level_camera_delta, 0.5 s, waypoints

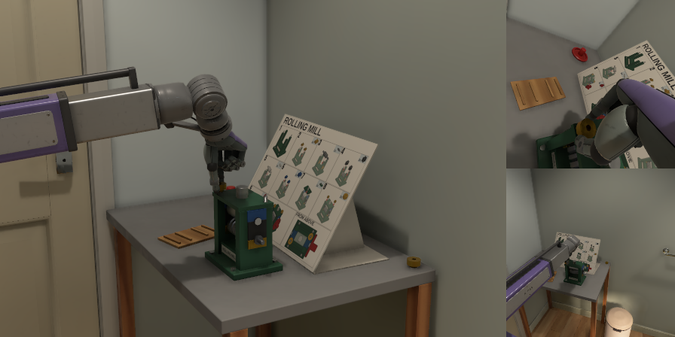R -72 387 1398, 0 100 0, 27 0 96, 7, tips 16 26 122, 16 62 122, 7 33 70, -8 28 65, -17 31 57. Base. Camera 555, 0 25 97, 100 1 0

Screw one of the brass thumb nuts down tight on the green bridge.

R500500500500534500493t501519495i503485496m500500501r500500498l501500501 B500500500
